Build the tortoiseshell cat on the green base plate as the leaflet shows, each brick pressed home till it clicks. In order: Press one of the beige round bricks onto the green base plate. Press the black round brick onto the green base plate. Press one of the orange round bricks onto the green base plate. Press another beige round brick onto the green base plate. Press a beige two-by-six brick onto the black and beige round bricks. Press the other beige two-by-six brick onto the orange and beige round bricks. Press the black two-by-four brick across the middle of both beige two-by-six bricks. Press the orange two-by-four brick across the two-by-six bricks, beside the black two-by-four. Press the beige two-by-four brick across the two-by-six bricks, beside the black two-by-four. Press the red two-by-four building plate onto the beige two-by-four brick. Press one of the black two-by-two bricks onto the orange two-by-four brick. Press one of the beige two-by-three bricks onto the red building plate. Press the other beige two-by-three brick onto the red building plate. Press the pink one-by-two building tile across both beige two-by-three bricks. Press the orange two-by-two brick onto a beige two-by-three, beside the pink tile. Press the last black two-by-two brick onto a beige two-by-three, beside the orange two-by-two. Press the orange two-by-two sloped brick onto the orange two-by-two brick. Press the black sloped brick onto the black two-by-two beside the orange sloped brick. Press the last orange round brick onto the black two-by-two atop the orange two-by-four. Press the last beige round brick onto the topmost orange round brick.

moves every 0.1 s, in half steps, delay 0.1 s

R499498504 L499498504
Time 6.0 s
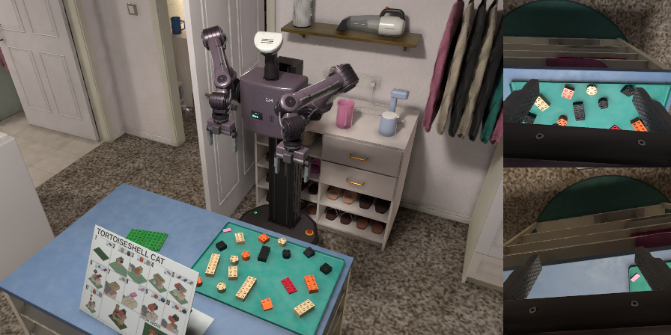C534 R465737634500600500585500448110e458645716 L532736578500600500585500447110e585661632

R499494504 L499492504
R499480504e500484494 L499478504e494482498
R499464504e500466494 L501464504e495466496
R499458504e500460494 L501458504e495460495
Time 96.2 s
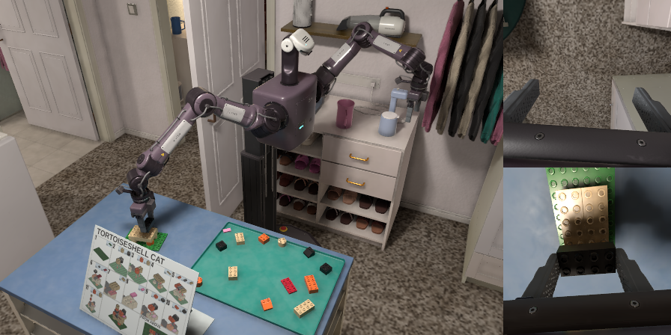C534 R389777562500600500524500597062e450669593 L675726671500600499559501581110e627651723

R485522500
R494514498
hold
hold
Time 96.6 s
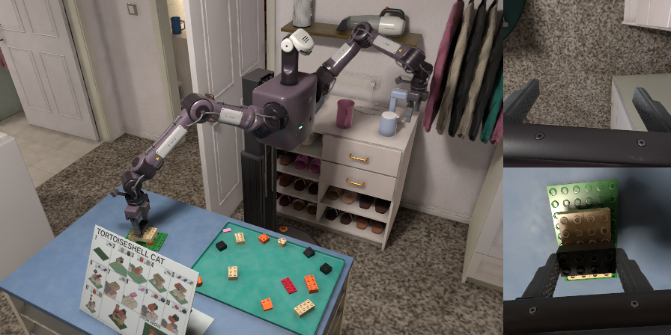C534 R385780563500600500524500597062e449672593 L675726671500600499559501581110e627651723

hold
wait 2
R499502498
R498502499
hold
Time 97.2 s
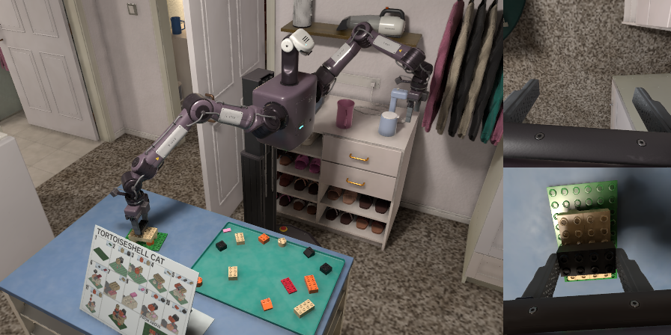C534 R385780563500600500524500597062e449672593 L675726671500600500559500581110e627651723

hold
hold
R500510494
R500516494502498499500
R499518496
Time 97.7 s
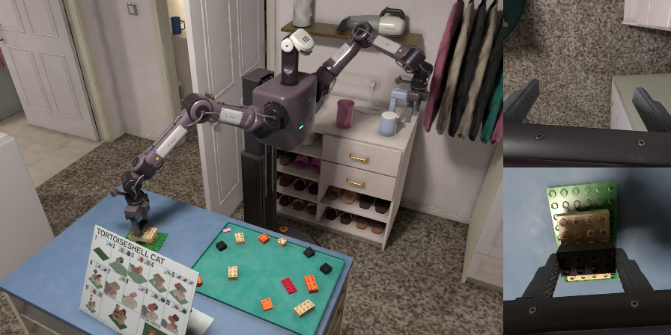C534 R385781563500600500524500597062e448673592 L675726671500600499559501581110e627651723

R499516496500500500500
R499512498
hold
R501508498
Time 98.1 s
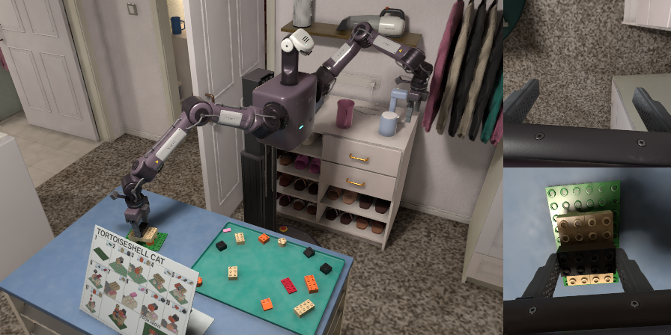C534 R385783563500600500523500597062e448674592 L675726671500600500559501581110e627651723

hold
hold
R499512496
R501520496
R501526496
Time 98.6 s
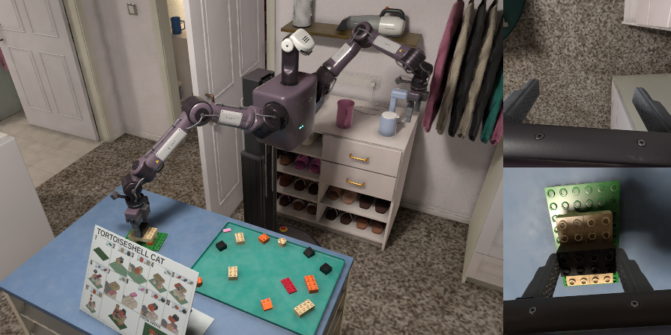C534 R385783563500600500523500597062e447675592 L675726671500600499559501581110e627651723

R501532496
R501534496
R503534497
hold
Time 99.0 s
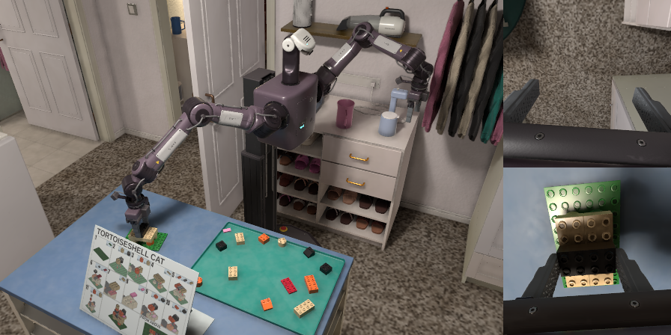C534 R385784563500600500523500597062e447676592 L675726671500600499559501581110e626651723

R503532497
R501520496
R501508496
R501506496
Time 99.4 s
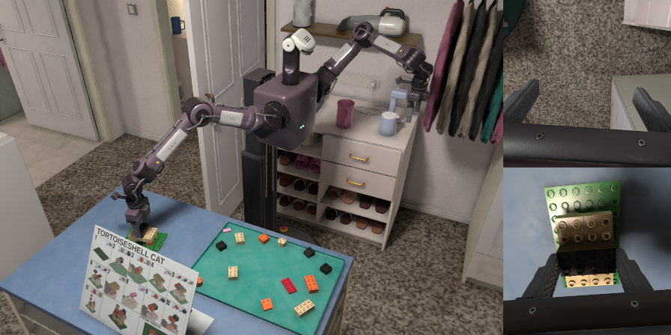C534 R385784563500600500523500597062e447675592 L675726671500600499559501581110e626651723

hold
hold
hold
R501506498502500499516
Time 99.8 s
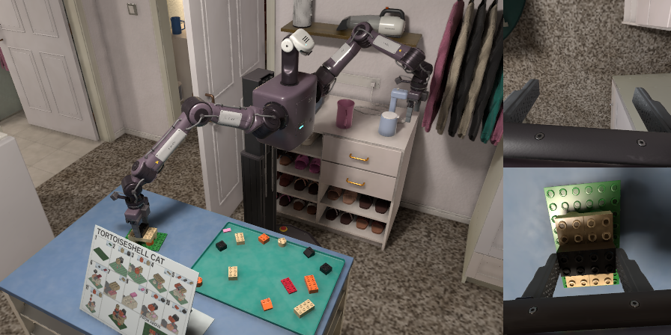C534 R385784563500600500523500597062e447675592 L675726671500600500559500581110e626651723

hold
hold
hold
R501500496
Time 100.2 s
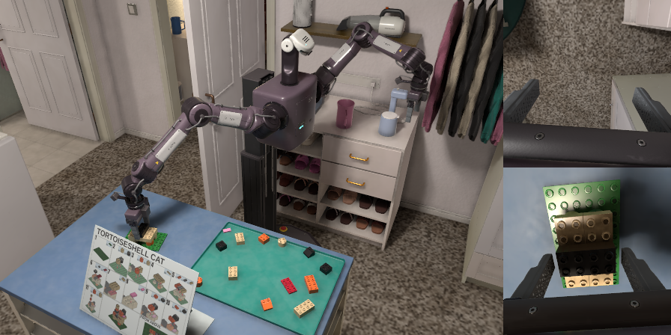C534 R385785563500600500523500597078e447675592 L675726671500600500559500581110e627651723

R501486496
R501472496
R512466493500498500500
R529466485
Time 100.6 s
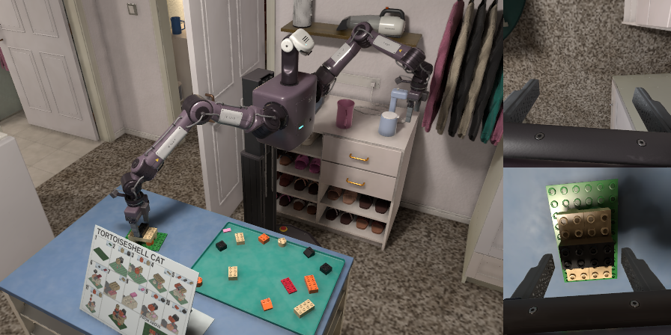C534 R386779562500600500523500597078e449671592 L675726671500600499559500581110e627651723

R553474475500496500500
R574486465500496500500
R588498461500496500500
R595504458500494500500e539454503
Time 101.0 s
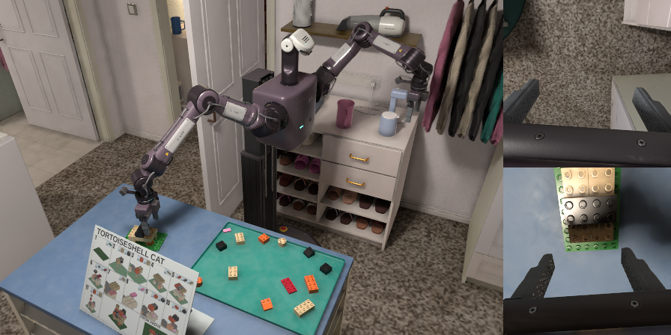C534 R402775556500600500520500598078e456662592 L675726671500600500559500581110e627651723

R597506459500492500500
R595508458501494498500
R596508456501494498500
R595508458500492500500
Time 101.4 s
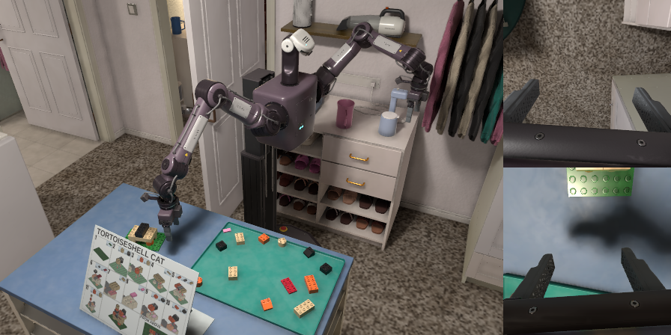C534 R423776547500600500515500599078e463656589 L675726671500600500559500581110e626651723

R595508458502492501500
R597508457502492501500
R595510458500492500500
R595508458501492498500
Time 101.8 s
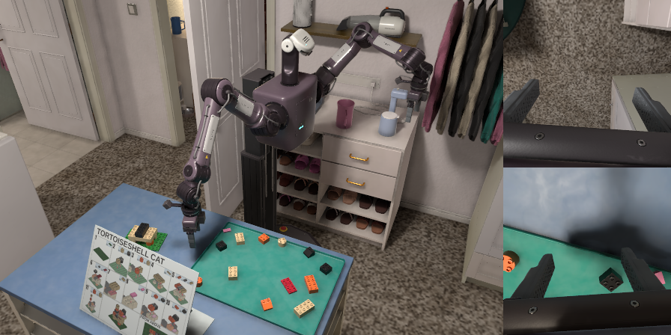C534 R445777539499600500509500600078e468654585 L675726671500600500559500581110e626651723

R595508458501492498500
R596510456500492500500
R596508456500492500500
R597508457500492500500
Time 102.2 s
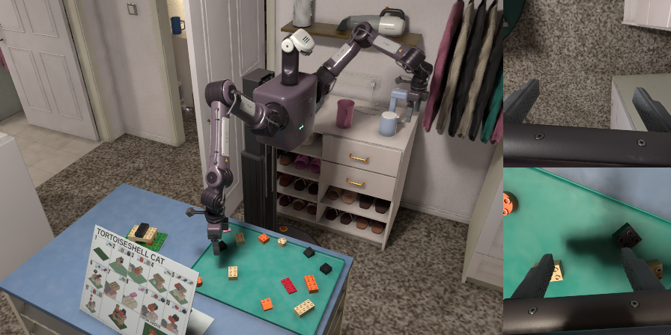C534 R466778530500600500503500600078e472655580 L675726671500600500559500581110e626651723

R597508457500492500500e520494489
R596508456500492500500e523496486
R596508456500492500500e521500483
R596508456500492500500e522504481
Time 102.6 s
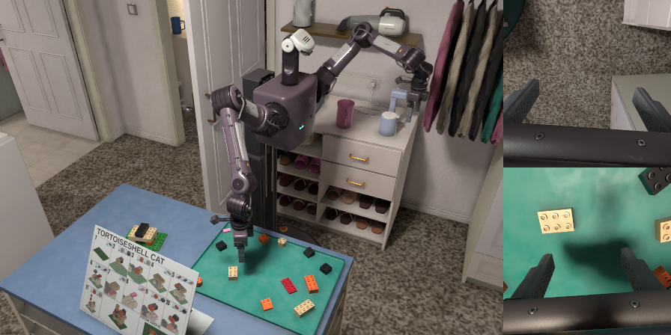C534 R485779522500600500497500600078e476657575 L675726671500600500559500581110e626651723

R597508457500494500500e524506480
R597508457500494500500e529508479
R600508456501492498500e534508476
R600508456501492498500e540508476
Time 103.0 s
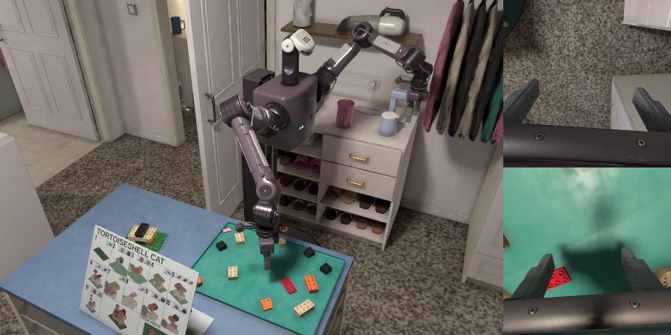C534 R509780513500600501492499600078e485664563 L675726671500600500559500581110e626651723

R600510454498492499500e548508478
R598510455498494499500e555508480
R591512459500494500500
R583516463
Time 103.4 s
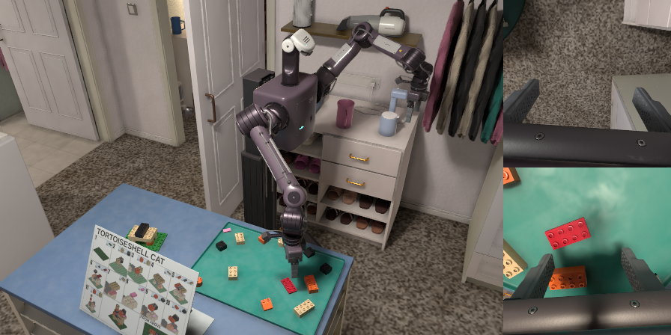C534 R528781505500600500487500599078e496668558 L675726671500600500559500581110e626651723

R568520467500496500500
R551522473
R532524482
R517522490
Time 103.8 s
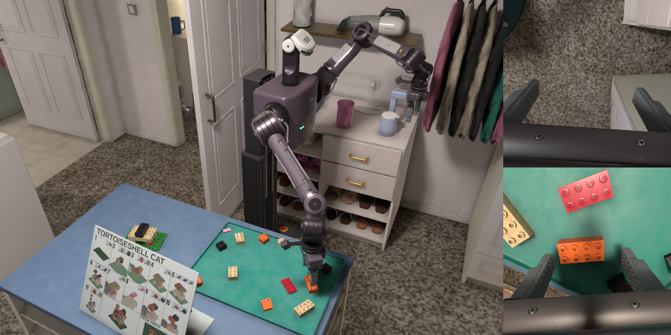C534 R542785499499600500484500599078e511675553 L675726671500600500559500581110e626651724

R506516493
hold
hold
hold
R502510492
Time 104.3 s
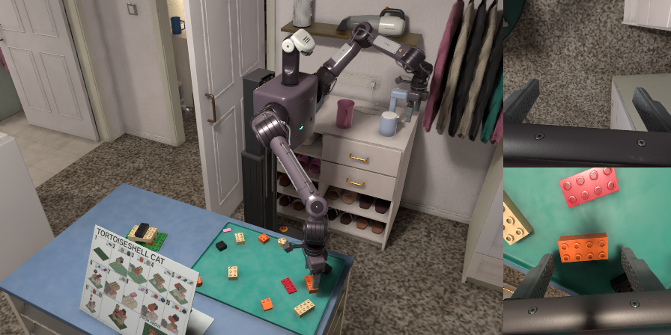C534 R543787499500600500485500599078e511676552 L675726671500600499559501581110e626651724

R503514490501498498500
R501516490
R501518490
R500526492
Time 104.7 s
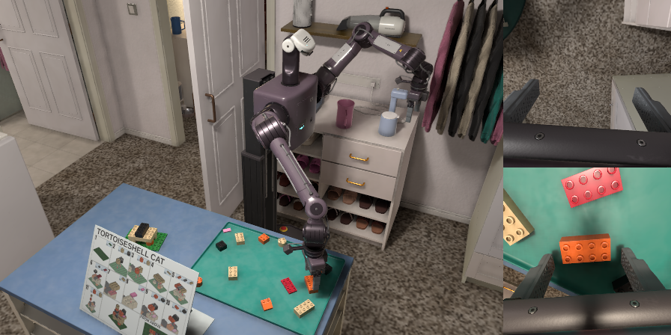C534 R543789498501600500484500599078e511678552 L675726671500600500559501581110e626651724

R502532494
R504530495
R504522495
hold
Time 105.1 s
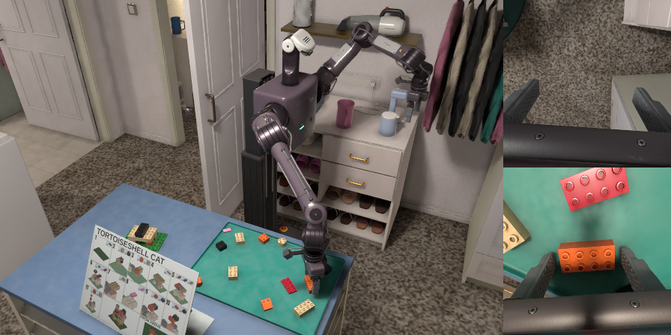C534 R543794498501600500484500599078e513681550 L675726671500600500559500581110e626651724

hold
hold
R501506496500500500460
R502506494500500500460
R502506494500500500460
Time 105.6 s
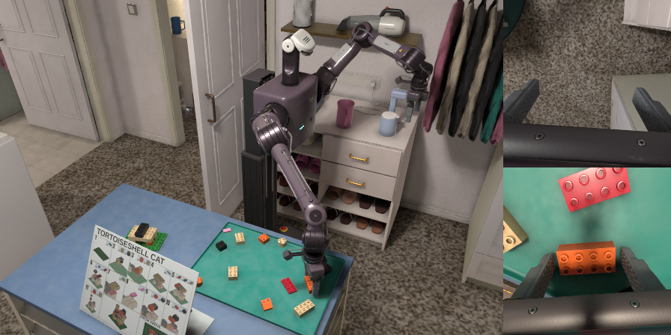C534 R543794498501600500484500599078e512681550 L675726671500600499559501581110e626651724

hold
hold
R502504494500500500460
R502504494500500500490
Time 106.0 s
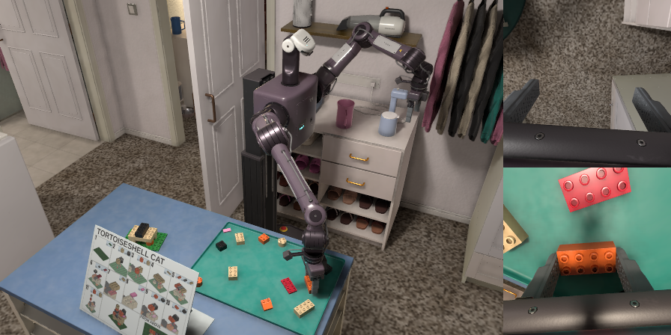C534 R543794498501600500483500599062e512681550 L675726671500600500559500581110e626651724

R502506494502500501490
R497498497502502501490
R492484500
R476476506500502500500
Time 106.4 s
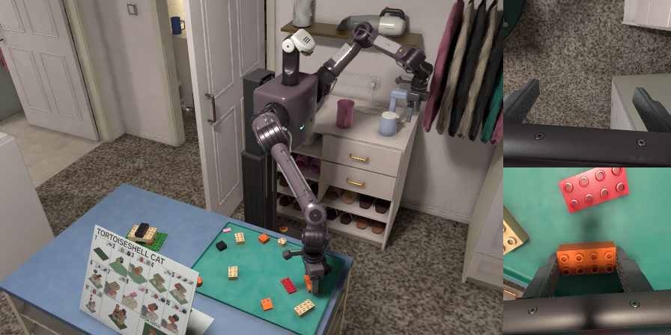C534 R542793498500600500484500599062e512681551 L675726671500600500559500581110e626651724

R450472515500502500500
R427476523500504500500e425446531
R415484530502506501500
R408492532502506501500
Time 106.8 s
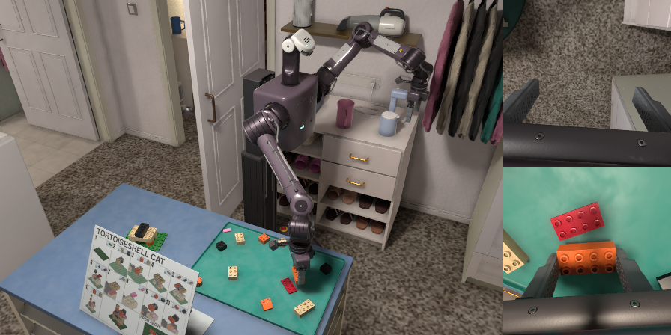C534 R529786503501600499487501599062e501673554 L675726671500600499559501581110e626651724

R407496534502506501500
R409496536501506502500e434454550
R407494534499506502500e445450555
R405494533500506500500e453450557
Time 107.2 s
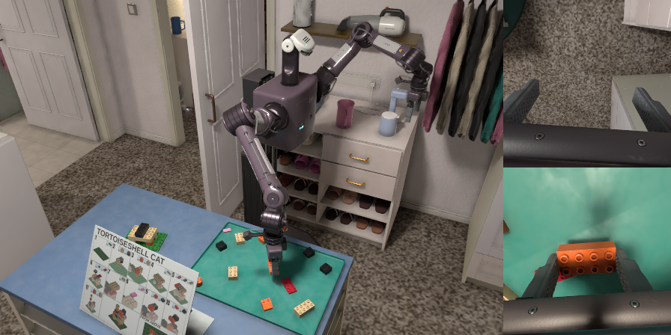C534 R505784513500600500492500600062e483666563 L675726671500600500559500581110e626651723

R403494533502508501500
R403494533502508501500
R403494533500506500500
R403494533499506502500
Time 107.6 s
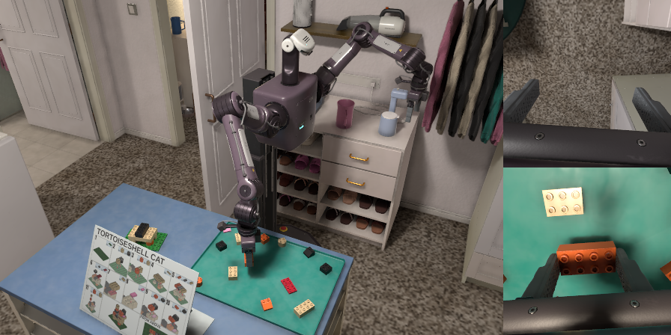C534 R484782522501600500497500600062e475660572 L675726671500600500559501581110e626651723

R403494533501508502500
R403494533502508501500
R403494533500508500500e490466551
R403494533500508500500
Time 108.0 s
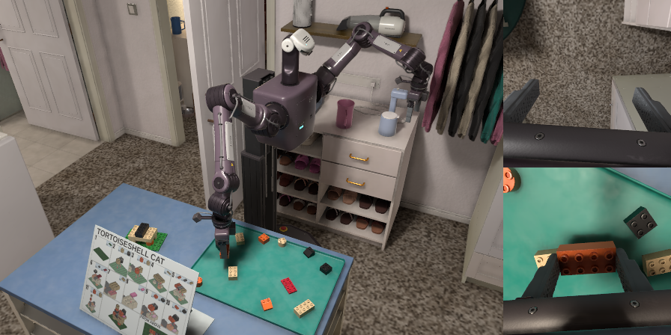C534 R465780529501600500502500600062e472657578 L675726671500600499559501581110e626651723

R405492533501506502500
R403492535501506502500
R401494534500508500500
R403494533500508500500
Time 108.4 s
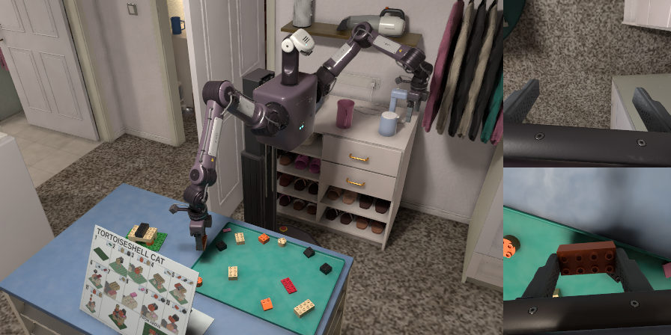C534 R443778538500600500508500600062e469655584 L675726671500600499559501581110e626651723

R403494533499506502500
R403492535501506502500
R403492535502508501500
R403494535500508500500
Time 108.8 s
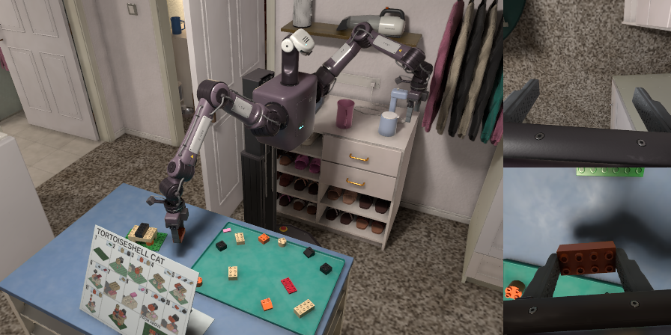C534 R422775546500600500514500599062e464656587 L675726671500600499559501581110e626651723

R401494534500506500500
R403494535500506500500
R403494535501506502500
R405496533501504502500
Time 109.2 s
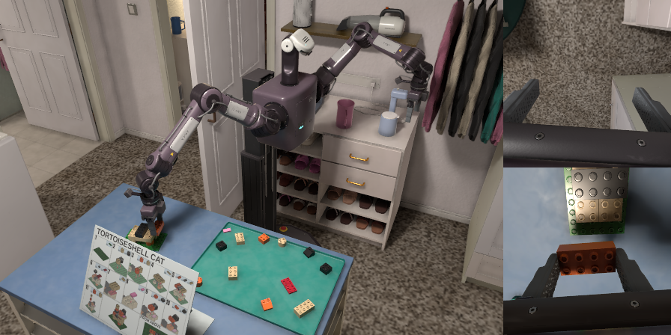C534 R400773555501600500519500598062e457661590 L675726671500600499559501581110e626651723

R413500529499504502500
R424506526500504500500
R440514520502504501500
R459518513
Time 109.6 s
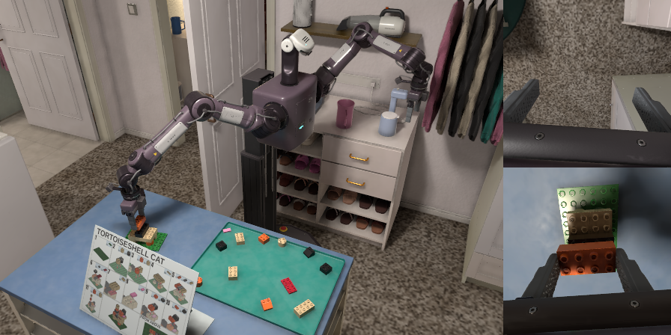C534 R382773562501600500522500598062e450670592 L675726671500600499559501581110e626651723

R476520506
R489516501
hold
R499504498
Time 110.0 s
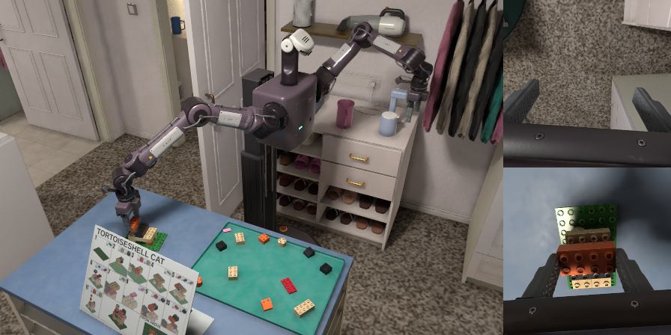C534 R377776564500600500522500597062e447675593 L675726671500600500559501581110e627651723

hold
hold
R496506499498500499500
R496512501499500498500
R496518499499500498500
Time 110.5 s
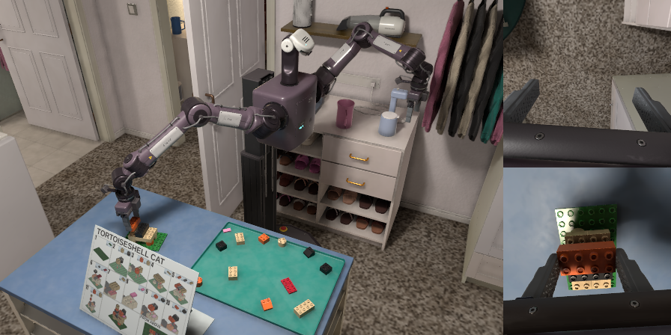C534 R377777564500600500522500597062e447676593 L675726671500600500559500581110e626651723

R499522498
R501524496
R501522496
R501518496
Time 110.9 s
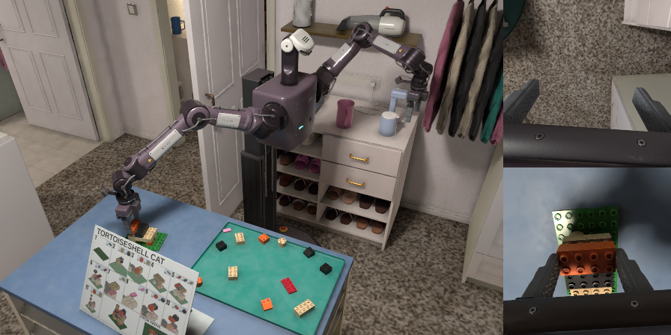C534 R377782564501600499522501597062e445679593 L675726671500600499559501581110e627651723

R499512498
R499510498
R499508498
hold
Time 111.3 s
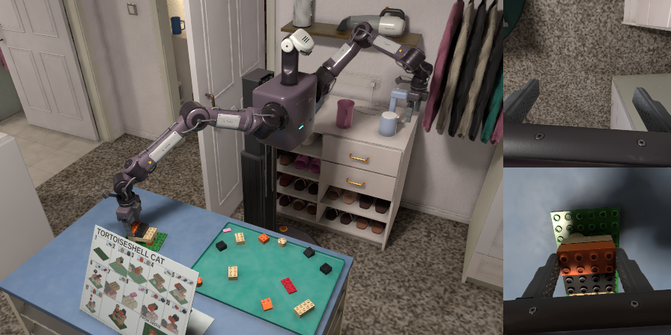C534 R377783564501600499522501597062e445680593 L675726671500600499559501581110e627651723

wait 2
R501506498
R501508498
hold
R501512496
R501518496
R501524496
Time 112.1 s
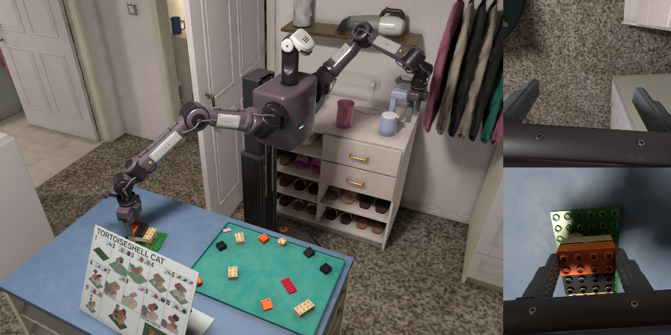C534 R377783565501600499522501597062e445680593 L675726671500600499559501581110e626651723

R501530496
R503534497
R503534497
hold
